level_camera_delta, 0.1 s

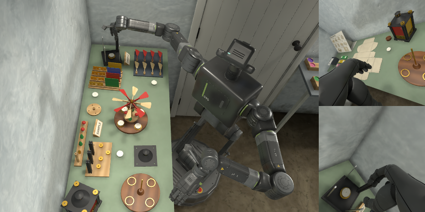R -166 1296 1458, 0 100 2, -39 -2 92, 32, tips 15 23 124, 24 70 125, 6 71 126, -10 40 66, -22 39 59. L 222 1234 425, 0 100 0, 74 0 67, 96, tips 15 12 123, 21 -106 124, 4 -106 125, -13 -107 122, -28 -104 102. Base. Camera 1521, 8 81 57, 99 -10 0

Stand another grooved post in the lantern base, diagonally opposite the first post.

R495500441499488500499t500500500i500500500m500500500r500500499l500500500 L500500500500500500500 B500500500
